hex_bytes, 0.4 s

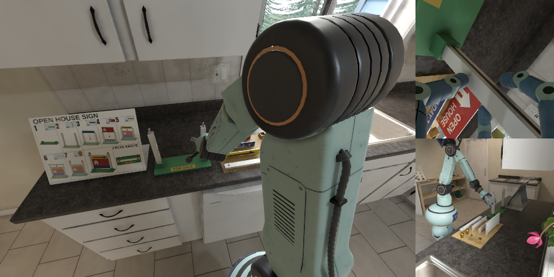R -18 499 535, -14 62 77, -13 -78 61, 45, tips 0 -31 147, 27 15 147, -27 15 147. Base. Head -37 41. Camera 634, 0 66 75, 100 0 0

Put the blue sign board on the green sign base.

7858155F283A809809B3680080080080080080080E7FC801800800800800800
